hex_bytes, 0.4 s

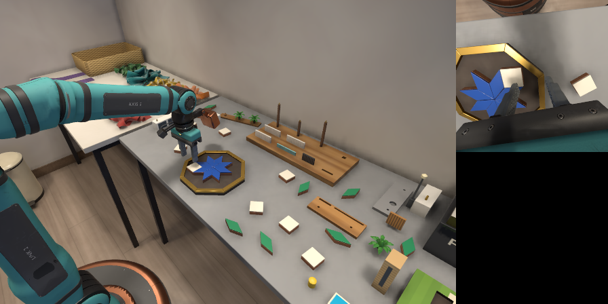R -172 584 782, 0 100 -1, -76 0 65, 51. Base. Camera 637, -3 59 81, 100 5 0

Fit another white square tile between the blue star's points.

66FB5E84C81A7EE525883800800800
